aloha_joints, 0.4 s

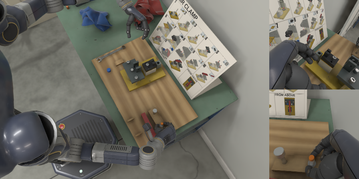R joints -3 3 38 91 42 -69 -17, 468 -267 44, 14 56 -82, 97 -23 0, 10, tips 15 29 124, 16 64 126, 7 43 74, -10 41 66, -21 39 60. L joints 38 62 -74 43 121 -75 -30, 565 148 159, -46 -62 -64, -80 60 0, 53, tips 15 -13 125, 24 -81 126, 7 -81 126, -10 -40 66, -21 -39 59. Torso joints 696. Base. Camera 267 -411 1049, 16 33 -93, 88 -48 -2
[0.660, 1.089, -1.288, 0.745, 2.103, -1.312, -0.516, 0.55, 0.015, -0.013, 0.125, 0.024, -0.081, 0.126, 0.007, -0.081, 0.126, -0.010, -0.040, 0.066, -0.021, -0.039, 0.059, -0.058, 0.053, 0.664, 1.592, 0.734, -1.209, -0.288, 0.10, 0.015, 0.029, 0.124, 0.016, 0.064, 0.126, 0.007, 0.043, 0.074, -0.010, 0.041, 0.066, -0.021, 0.039, 0.060, 0.696, 0.000, 0.000, 0.000]

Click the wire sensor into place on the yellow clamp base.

[0.660, 1.089, -1.288, 0.745, 2.104, -1.312, -0.516, 0.56, 0.015, -0.013, 0.125, 0.024, -0.081, 0.126, 0.007, -0.081, 0.126, -0.010, -0.040, 0.066, -0.021, -0.039, 0.059, -0.058, 0.053, 0.664, 1.592, 0.734, -1.209, -0.288, 0.00, 0.015, 0.036, 0.124, 0.017, 0.056, 0.126, 0.007, 0.043, 0.074, -0.010, 0.041, 0.066, -0.021, 0.039, 0.060, 0.696, 0.000, 0.000, 0.000]
